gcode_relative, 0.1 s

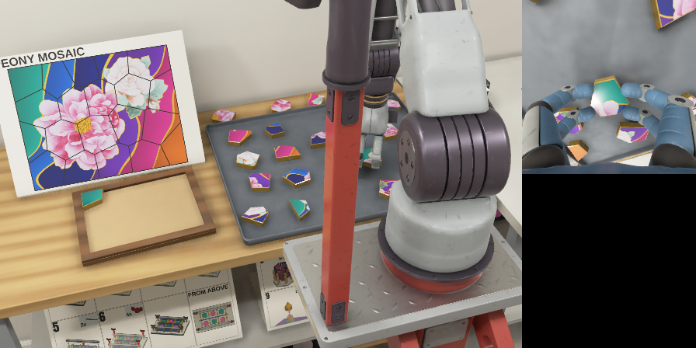R 637 -71 29, 0 0 -100, 89 -46 0, 34, tips 18 -27 131, 18 24 130, -18 27 131, -18 -28 131. Base. Camera -400 414 903, 76 -17 -63, -25 -97 -4

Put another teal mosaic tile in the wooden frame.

G91 G1 X-0.4 Y13.7 Z4.5 A0.0 B0.0 C0.5 S19.7
